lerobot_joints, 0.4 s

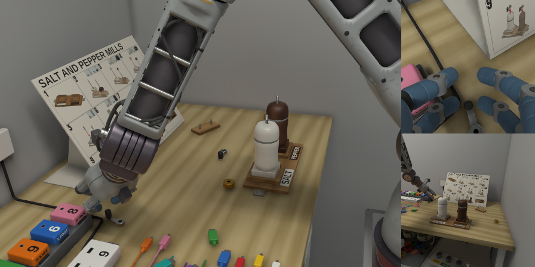R joints -16 32 119 -94 31 -136, 895 43 906, 57 -37 -73, -53 -85 1, 20, tips 19 -18 147, 18 18 146, -18 18 146, -18 -18 146. Torso joints 381. Base. Camera 435 616 1376, 34 -83 -44, -93 -36 -6
{"j1.pos": -16.4, "j2.pos": 32.2, "j3.pos": 118.8, "j4.pos": -94.0, "j5.pos": 31.1, "j6.pos": -136.0, "grip.pos": 16, "thumb_x.pos": 18.8, "thumb_y.pos": -17.8, "thumb_z.pos": 146.8, "index_x.pos": 18.4, "index_y.pos": 17.8, "index_z.pos": 146.5, "middle_x.pos": -18.4, "middle_y.pos": 17.8, "middle_z.pos": 146.5, "ring_x.pos": -18.4, "ring_y.pos": -18.0, "ring_z.pos": 146.5, "t1.pos": 381.3, "forward.pos": 0.0, "left.pos": 0.0, "turn_left.pos": 0.0}

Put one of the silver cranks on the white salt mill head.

{"j1.pos": -16.5, "j2.pos": 34.6, "j3.pos": 118.7, "j4.pos": -97.7, "j5.pos": 31.4, "j6.pos": -131.5, "grip.pos": 16, "thumb_x.pos": 18.8, "thumb_y.pos": -17.5, "thumb_z.pos": 146.4, "index_x.pos": 18.4, "index_y.pos": 18.1, "index_z.pos": 146.5, "middle_x.pos": -18.4, "middle_y.pos": 18.4, "middle_z.pos": 146.5, "ring_x.pos": -18.4, "ring_y.pos": -18.3, "ring_z.pos": 146.6, "t1.pos": 381.3, "forward.pos": 0.0, "left.pos": 0.0, "turn_left.pos": 0.0}
